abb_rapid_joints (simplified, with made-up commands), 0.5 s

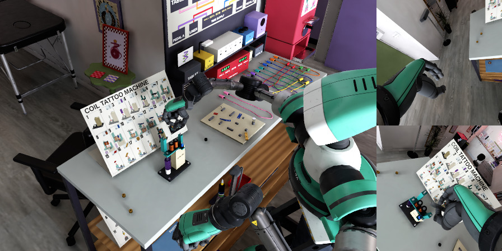R joints 69 62 -41 115 57 -100 58, 501 -292 1106, -2 4 -100, 94 -35 -3, 1, tips 18 34 107, 19 57 108, 7 44 64, -10 42 57, -22 41 52. L joints 84 63 -41 113 78 -98 32, 470 254 1198, 0 0 -100, -98 18 0, 21, tips 15 -29 124, 24 -65 125, 6 -65 126, -10 -40 66, -21 -40 59. Torso joints 276. Base. Camera 514 702 1950, -5 -76 -65, -100 6 0
T_ROB_R: MoveAbsJ [69.4,62.1,-41.1,114.9,57.3,-100.1,57.8], v10, fine, tool0;
T_ROB_R: g_MoveTo 1.4;
T_ROB_R: Set_thumb [17.5,34.2,106.8];
T_ROB_R: Set_index [18.8,56.8,107.6];
T_ROB_R: Set_middle [6.6,44.4,64.1];
T_ROB_R: Set_ring [-10.4,42.4,57.4];
T_ROB_R: Set_little [-21.8,41.5,52.2];
T_ROB_L: MoveAbsJ [83.9,62.5,-41.0,112.9,77.8,-97.8,32.2], v10, fine, tool0;
T_ROB_L: g_MoveTo 21.5;
T_ROB_L: Set_thumb [14.9,-28.6,124.2];
T_ROB_L: Set_index [23.8,-65.1,125.1];
T_ROB_L: Set_middle [5.9,-65.1,125.6];
T_ROB_L: Set_ring [-9.6,-40.2,65.9];
T_ROB_L: Set_little [-21.0,-39.6,59.2];
Set_torso [276.2];
Set_base [0.0,0.0,0.0];

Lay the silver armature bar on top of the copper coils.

T_ROB_R: MoveAbsJ [78.7,52.1,-51.8,110.3,50.2,-113.7,80.0], v100, fine, tool0;
T_ROB_R: g_MoveTo 0.0;
T_ROB_R: Set_thumb [17.7,38.2,105.0];
T_ROB_R: Set_index [19.0,53.9,106.0];
T_ROB_R: Set_middle [6.6,44.4,64.0];
T_ROB_R: Set_ring [-10.6,42.7,57.4];
T_ROB_R: Set_little [-21.5,41.5,52.1];
T_ROB_L: MoveAbsJ [84.1,62.4,-40.9,112.8,77.9,-98.0,32.3], v10, fine, tool0;
T_ROB_L: g_MoveTo 21.6;
T_ROB_L: Set_thumb [14.7,-28.6,124.2];
T_ROB_L: Set_middle [5.8,-65.1,125.6];
T_ROB_L: Set_ring [-9.7,-40.1,65.8];
T_ROB_L: Set_little [-20.8,-39.6,59.2];
Set_torso [274.6];
Set_base [0.0,-0.2,0.0];
